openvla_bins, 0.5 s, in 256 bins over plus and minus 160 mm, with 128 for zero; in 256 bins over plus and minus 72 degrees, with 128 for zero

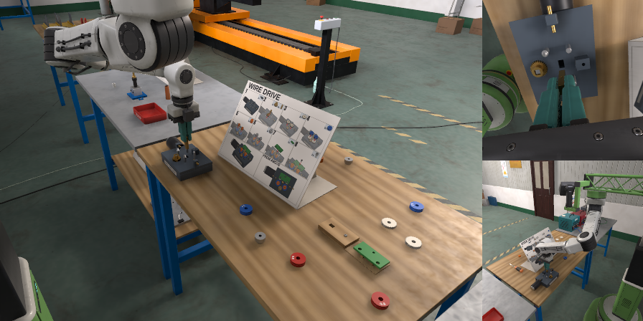R -191 -81 1229, 0 85 53, 83 -29 47, 8. Base. Camera 695, 0 -85 -52

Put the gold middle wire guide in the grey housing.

126 131 131 128 128 128 0 128 128 128
